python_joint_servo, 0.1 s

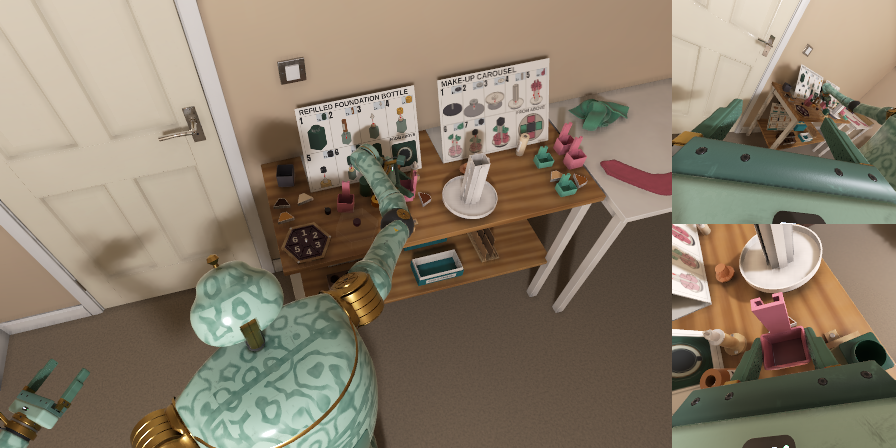R joints 60 60 -38 52 70 -128 -30, 418 -732 86, -42 -56 -71, -81 59 1, 56. L joints -8 50 40 113 -70 81 -66, 426 361 262, 51 -86 -7, -80 -51 31, 110. Torso joints 236. Base. Camera -304 77 1338, 49 -34 -80, -62 -78 -5
right.servo_j([1.047, 1.052, -0.660, 0.904, 1.214, -2.235, -0.519])
right.gripper.move(0.056)
left.servo_j([-0.134, 0.871, 0.694, 1.980, -1.226, 1.411, -1.153])
left.gripper.move(0.110)
torso.move(0.236)
base.move(0.000, 0.000, 0.000)

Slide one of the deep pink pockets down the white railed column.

right.servo_j([1.060, 1.166, -0.662, 1.001, 1.307, -2.294, -0.548])
right.gripper.move(0.046)
left.servo_j([-0.134, 0.871, 0.697, 1.981, -1.225, 1.411, -1.150])
